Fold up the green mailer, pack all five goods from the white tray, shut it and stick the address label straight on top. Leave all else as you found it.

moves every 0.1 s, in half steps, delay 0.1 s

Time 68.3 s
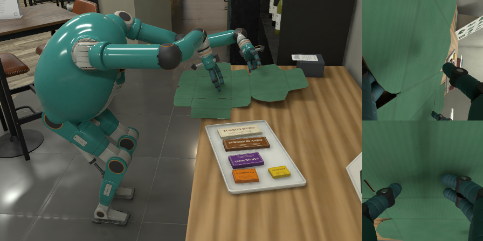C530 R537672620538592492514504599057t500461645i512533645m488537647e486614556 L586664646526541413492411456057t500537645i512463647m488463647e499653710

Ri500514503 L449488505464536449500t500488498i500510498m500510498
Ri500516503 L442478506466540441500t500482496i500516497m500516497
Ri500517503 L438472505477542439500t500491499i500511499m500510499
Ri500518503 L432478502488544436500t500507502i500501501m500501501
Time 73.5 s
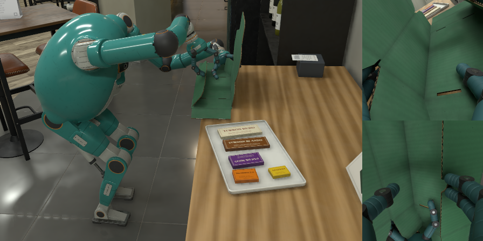C530 R525654625550586494414550511062t500459645i512538646m488540647e484602556 L550666648512518402416554500099t500557646i512441647m488442646e476683719

R433510442500500508500t500508499m500495499 Lt500532489i500501500
R434526441501502513500t500505500i500495500m500495500 Lt500532489
R436536440501502516500t500497501i500501500m500499501 Lt500533489
R451530453501500513500 Lt500512498i500502500m500504500
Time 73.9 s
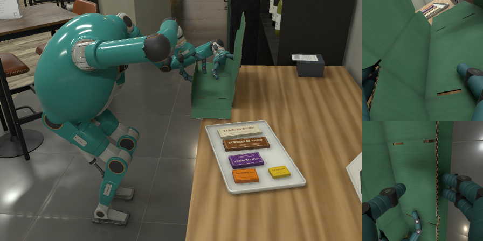C530 R511657612545589494412545512049t500468645i512534646m488535646e478601543 L550666648512519402416554500099t500558646i512442647m488442646e476683719

R478516477 Lt500501501i500504501m500506501
Lt500499501
R503504500500500503500 Lt500501500i500505501m500505501
Lt500504499i500503500m500502500
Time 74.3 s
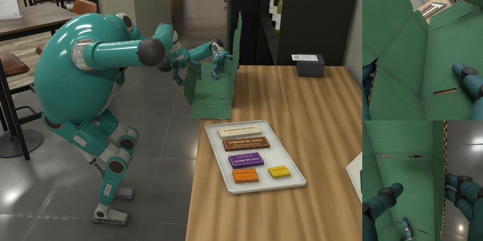C530 R505660608541591495410542512055t500463646i512536646m488536647e473603537 L548667649511520403416554502089t500551647i512443647m488447647e475684719

Lt500507499i500502500m500499500
Li500501500
Lt500509500i500499500
R507504499 Lm500498500
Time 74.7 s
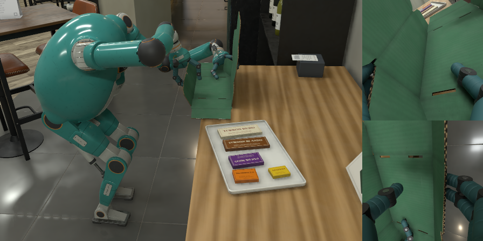C530 R505660608541591495410541512055t500463646i512536646m488536647e473603537 L548667648511520403416554502087t500550646i512444647m488447647e475684719

R509506497 Lt500510499
R507506499
hold
hold
R498516446511504506500t500501500i500499500m500499500
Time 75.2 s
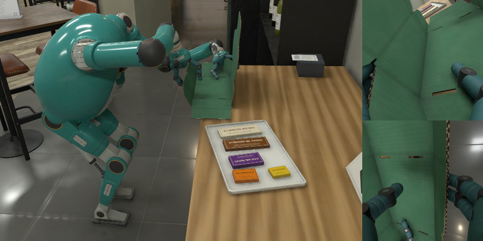C530 R506660608541591495410541512055t500463646i512536646m488536647e474603537 L548667648511520403416554502089t500550646i512443647m488446647e475684719

R492528394524508513500
R498528380527508516500t500504499i500497500m500497499e377506391
R516514404525506515500t500501500i500499500m500499500
R553494451522502517500
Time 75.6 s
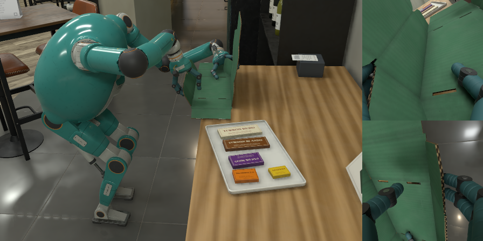C530 R504664591534594505408533520053t500465645i512535646m488535647e457605520 L548667648511520403416554502089t500550646i512443647m488446647e475684719

R583478500519500520500
R583480548517506523500t500499500
R560492582514516526500m500497499
R514512595508528528500m500496499
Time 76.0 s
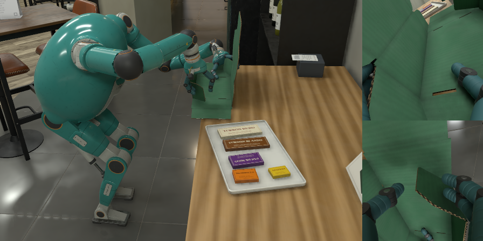C530 R517661589521596519405516527053t500465645i512534646m488537647e459607521 L548667648511520403416554502089t500550646i512443647m488446647e475684719

R479524582504530527500t500504500i500496500m500496499e553504552
R491508517500508506500t500505500i500495500m500495500e508492511
R521486455500488489500t500509500i500492500
R528488428513510499500t500505500i500495500m500496500
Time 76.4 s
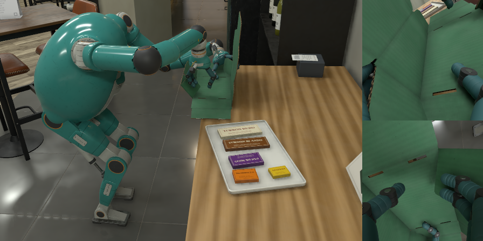C530 R517662603510597520408501540047t500467645i512532646m488531646e469607530 L548667648511520403416554502089t500550646i512443647m488446647e475684719

R522498431527542516500t500505500i500492500m500492500
R518508435535560527500t500505500i500495500m500496500
R517508439538566530500t500509500i500492500m500493500
R515510438536566532500t500505500i500495500e458508468
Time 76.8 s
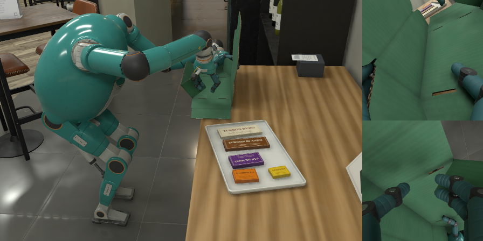C530 R522661589509594534421486559033t500474645i512524646m488525646e460609521 L548667648511520403416554502089t500550646i512443647m488446647e475684719

R515510438536564532500t500505500i500495500m500492500
R526512438538560527500t500505500i500495500m500496500
R541516438539554523500t500505500i500495500m500496500
R567518437542540515500t500504500i500495500m500496500
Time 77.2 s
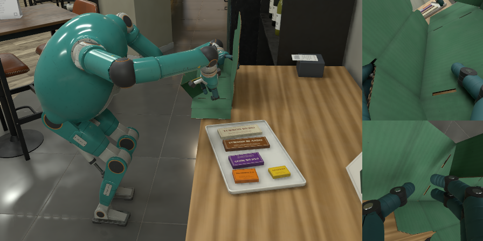C530 R525662576510583555462452579019t500481645i512518646m488518646e452612515 L548667648511520403416554502089t500550646i512443647m488446647e475684719

R593520443542528506500i500497500m500496500
R611520468527518499500t500503499m500499500e564544543
R612516498510510496500t500506498i500496499m500497499e585528565
R579510541500500500500t500501500i500499500m500499500e573514563
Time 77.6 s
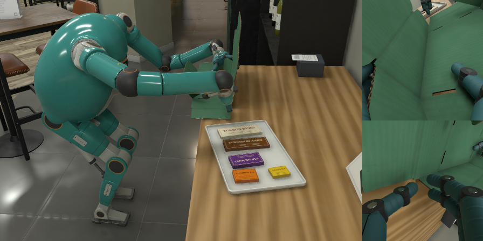C530 R543664565519566572484429569011t500485645i512514646m488515646e459621519 L548667648511520403416554502089t500550646i512443647m488446647e475684719

R533512568494492506500t500503499i500497499m500497499e543502545
R489506561490492504500t500497501i500501501m500500501e504488504
R458502540484496501500i500502501e475476471
R437496530480498500500i500503501e451466455
